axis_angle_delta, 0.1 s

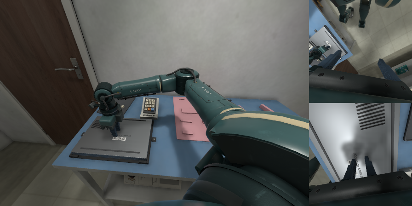R 474 -139 40, 0 0 -100, 71 -70 0, 26. L 316 157 399, 0 0 -100, 0 100 0, 110. Base. Head -40 36. Camera 96 -56 448, 62 -52 -58, -64 -77 0

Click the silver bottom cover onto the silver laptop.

right position: -0.1 0.1 0.7; rotation: 0.64 0.63 -0.44 0.1; gripper: 5.0
left position: 0.0 0.0 0.0
base: 0.0 0.0 0.0
